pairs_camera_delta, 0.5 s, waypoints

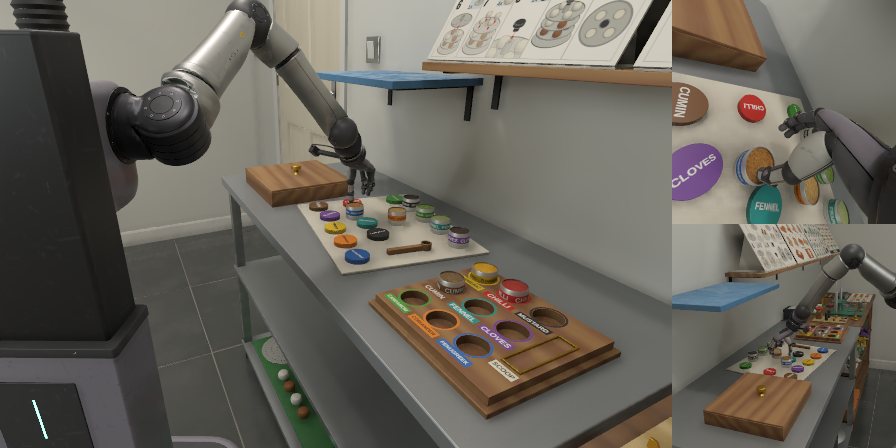R 60 -77 1110, 0 92 38, 58 -31 75, 57, tips 13 4 104, 20 74 105, 5 74 105, -8 34 55. Base. Camera 416, 0 -92 -38

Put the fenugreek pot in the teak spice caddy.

position x=-10 y=+10 z=-15 rotation rx=-0.1 ry=+3.1 rz=+1.3 grip=+1 thumb thumb_x=+0 thumb_y=+0 thumb_z=+0 index index_x=+0 index_y=+0 index_z=+0 middle middle_x=+0 middle_y=+0 middle_z=+0 ring ring_x=+0 ring_y=+0 ring_z=+0 | base forward=+0 left=+0 turn_left=+0.0
